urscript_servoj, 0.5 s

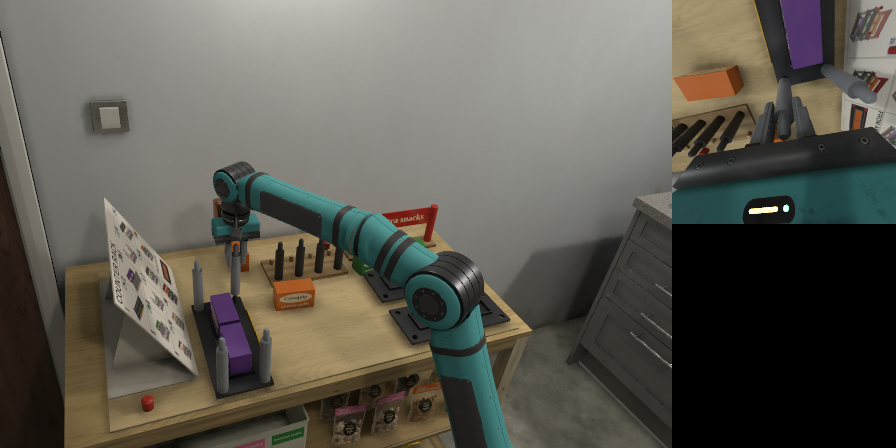R joints -37 21 73 0 86 30, 700 489 161, 0 0 -100, -13 99 0, 24. Camera -411 613 985, 80 -28 -53, -26 -96 10
servoj([-0.6527, 0.3580, 1.2800, 0.0036, 1.5004, 0.5263])
rq_move(200)

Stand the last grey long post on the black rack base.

servoj([-0.6523, 0.3580, 1.2864, 0.0036, 1.4938, 0.5257])
rq_move(216)
